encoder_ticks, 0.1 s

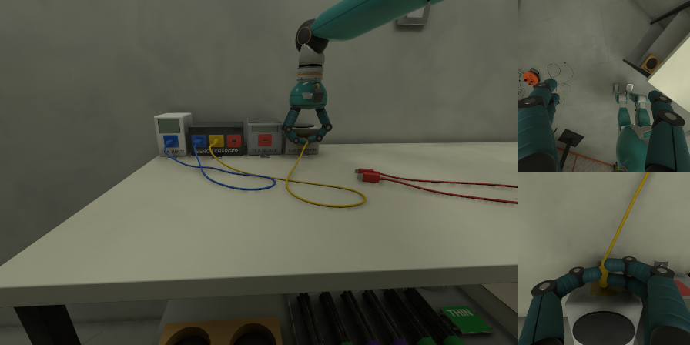R joints 111 87 -95 79 105 -75 -48, 552 -460 36, -1 0 -100, 47 88 -1, 3, tips 0 -11 128, 12 9 130, -12 10 131. L joints 159 79 -106 80 -61 106 -58, 520 315 337, 0 0 -100, 0 -100 0, 126, tips 0 75 145, 12 -74 147, -12 -74 147. Torso joints 353. Base. Head -34 20. Camera 167 -52 155, 78 -53 -34, -56 -83 0
3309,3043,973,2949,3242,1193,1500,3,0,-11,128,12,9,130,-12,10,131,3854,2946,844,2960,1358,3249,1387,126,0,75,145,12,-74,147,-12,-74,147,353,0,0,2048,1657,2272

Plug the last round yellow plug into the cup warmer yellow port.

3307,3032,976,2921,3243,1192,1485,0,0,3,119,12,-3,123,-12,-3,123,3853,2944,844,2958,1358,3249,1386,126,0,75,145,12,-74,147,-12,-74,147,353,0,0,2048,1657,2272
